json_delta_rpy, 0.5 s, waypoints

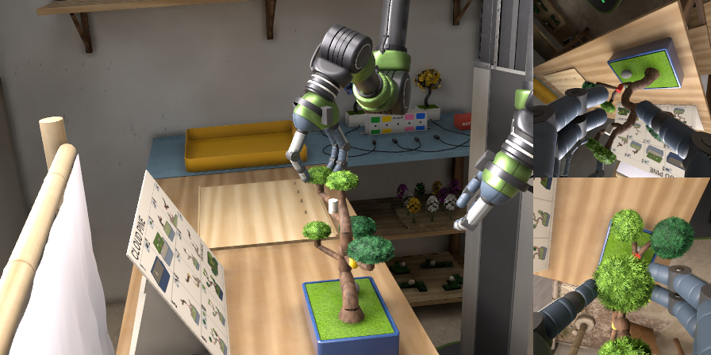R 501 91 311, 0 1 -100, -100 -5 0, 42, tips 0 -29 144, 12 30 146, -12 31 147. L 398 382 305, 3 -64 -77, 79 48 -38, 26, tips 0 22 145, 12 -21 147, -12 -21 146. Base. Camera 1070 1118 734, -38 -86 -34, -90 43 -6

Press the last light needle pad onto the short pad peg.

{"right": {"position": {"x": -2.7, "y": -0.9, "z": -16.0}, "rotation": {"roll": 0.1, "pitch": -0.1, "yaw": 0.5}, "grip": 0.22, "thumb": {"thumb_x": 0.0, "thumb_y": 29.4, "thumb_z": -11.7}, "index": {"index_x": 0.0, "index_y": -26.9, "index_z": -8.9}, "middle": {"middle_x": 0.0, "middle_y": -27.9, "middle_z": -9.0}}, "left": {"position": {"x": -0.3, "y": -0.1, "z": 0.1}, "thumb": {"thumb_x": 0.0, "thumb_y": 0.4, "thumb_z": -0.9}, "index": {"index_x": 0.0, "index_y": 0.1, "index_z": 0.0}, "middle": {"middle_x": 0.0, "middle_y": 0.3, "middle_z": -0.1}}, "base": {"forward": -0.5, "left": 0.3, "turn_left": 0.0}}
